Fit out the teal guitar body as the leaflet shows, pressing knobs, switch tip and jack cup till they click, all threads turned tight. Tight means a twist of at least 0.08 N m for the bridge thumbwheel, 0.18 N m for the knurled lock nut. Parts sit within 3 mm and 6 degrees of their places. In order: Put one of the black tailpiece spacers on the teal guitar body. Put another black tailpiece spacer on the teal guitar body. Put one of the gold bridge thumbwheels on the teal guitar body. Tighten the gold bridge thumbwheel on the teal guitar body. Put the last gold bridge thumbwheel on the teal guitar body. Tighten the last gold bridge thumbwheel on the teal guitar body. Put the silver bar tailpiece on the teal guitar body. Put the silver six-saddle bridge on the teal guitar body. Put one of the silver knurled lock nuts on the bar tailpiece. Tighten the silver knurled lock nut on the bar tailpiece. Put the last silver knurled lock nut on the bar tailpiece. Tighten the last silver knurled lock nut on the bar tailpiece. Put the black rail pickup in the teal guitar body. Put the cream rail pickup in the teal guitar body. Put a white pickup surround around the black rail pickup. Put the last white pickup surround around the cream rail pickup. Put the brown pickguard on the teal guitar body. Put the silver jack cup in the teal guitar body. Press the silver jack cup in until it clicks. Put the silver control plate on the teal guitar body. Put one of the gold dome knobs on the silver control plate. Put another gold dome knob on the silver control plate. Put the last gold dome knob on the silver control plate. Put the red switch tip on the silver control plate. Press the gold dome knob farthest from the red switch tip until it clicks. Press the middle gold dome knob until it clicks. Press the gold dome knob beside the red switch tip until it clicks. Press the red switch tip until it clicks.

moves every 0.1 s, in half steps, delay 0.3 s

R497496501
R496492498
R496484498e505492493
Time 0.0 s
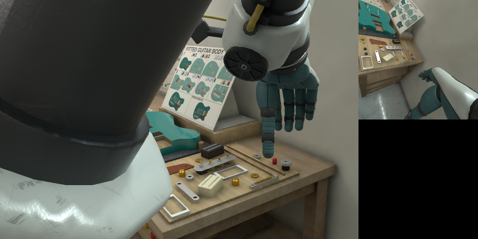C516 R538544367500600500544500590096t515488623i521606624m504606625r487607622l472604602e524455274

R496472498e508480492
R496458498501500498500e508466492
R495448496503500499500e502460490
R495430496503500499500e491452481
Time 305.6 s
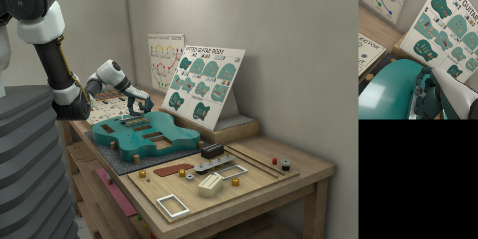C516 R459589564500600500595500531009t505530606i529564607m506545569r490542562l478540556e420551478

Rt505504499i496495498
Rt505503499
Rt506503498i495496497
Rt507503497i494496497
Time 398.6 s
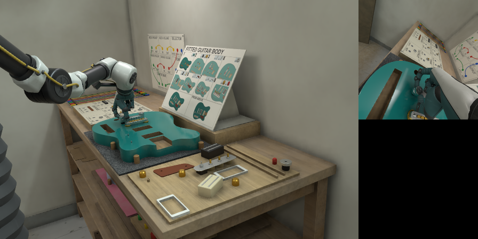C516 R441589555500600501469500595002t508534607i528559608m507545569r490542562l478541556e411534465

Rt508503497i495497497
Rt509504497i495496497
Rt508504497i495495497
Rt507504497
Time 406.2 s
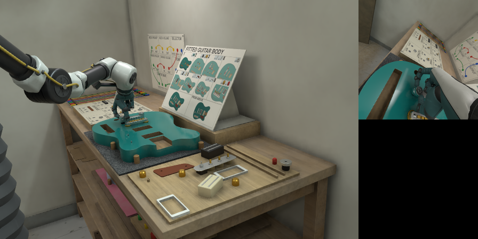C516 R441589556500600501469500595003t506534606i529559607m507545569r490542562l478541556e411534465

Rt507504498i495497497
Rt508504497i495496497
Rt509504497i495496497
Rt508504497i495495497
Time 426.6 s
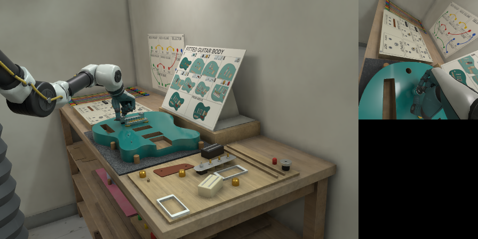C516 R441589555500600500511500599014t517527607i517568608m507543574r490541565l479539558e403540461

R496496498500464500500
R498496499500464500500
R497496501500472500500
R498496499500484500500
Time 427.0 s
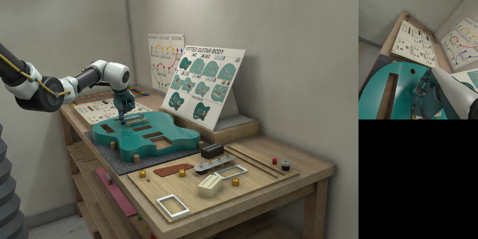C516 R441589555500600500488500599014t517527607i517568608m507543574r490541566l479539559e407538462

hold
hold
hold
Rt500505500i500495500
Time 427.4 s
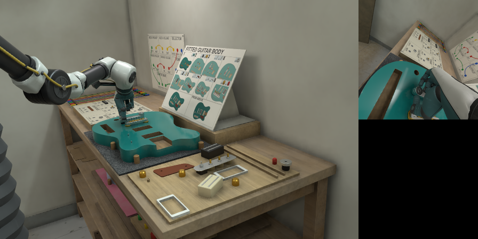C516 R441589555500600500469500595014t517527607i517568608m507543574r490541566l479539559e411535464

hold
Ri501495500
Ri500500499
Rt501500498i501496498
Rt501509495i502488494m500500498r500500498l500500498
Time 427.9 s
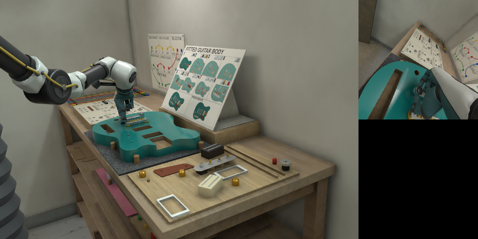C516 R441589555500600500468500595009t517530607i517565608m507543574r490541566l479539559e411535464

Rt502516491i504481490m500500497r500500497
Rt502518491i504480488m500500497l501500497
R497496497500502500500t502519490i504479488m500500497r500500497
R497498497500512500500m500500497r500500497l501501497
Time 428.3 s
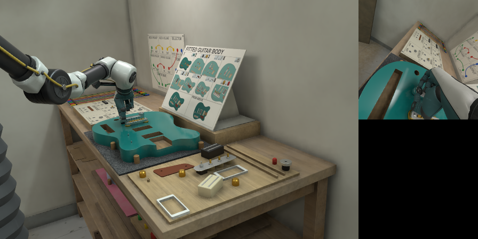C516 R441589555500600500468500595007t518531606i518564608m507543572r490541564l479539558e411535464

R497498497500522500500m500500497
R497498497500526500500t502519489i503479487m500500497r500500497l500500498
R497498497500528500500m500500497l500500498
R497498497500528500500
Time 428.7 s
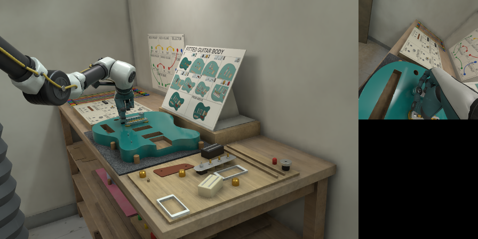C516 R441588555500600500474500597006t517532606i519563608m507543569r490541561l479540555e410535464

R499498497500528500500m500500497r500501497l500501498
R499498497500528500500
R500498496501528498500
R500498496501528498500m500501499r499501499l500501499
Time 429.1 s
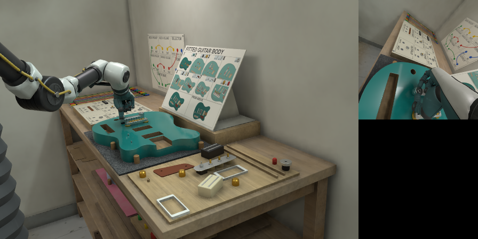C516 R441588555500600500493500600006t516532606i518563608m507543566r490540559l479540553e406538462

R500498496500528500500
R500498496500528500500
R500498496500528500500
R498498495500530500500
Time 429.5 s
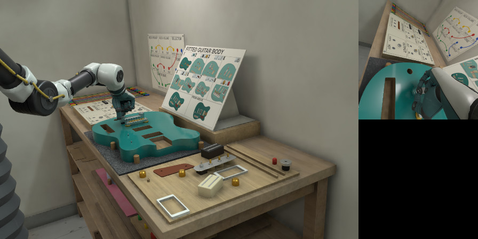C516 R441588555500600500513500599007t517532606i518564608m507544563r490542556l478541551e402541461

R500498496500528500500
R500498496498528499500
R500498496498526499500
R500498496501518498500
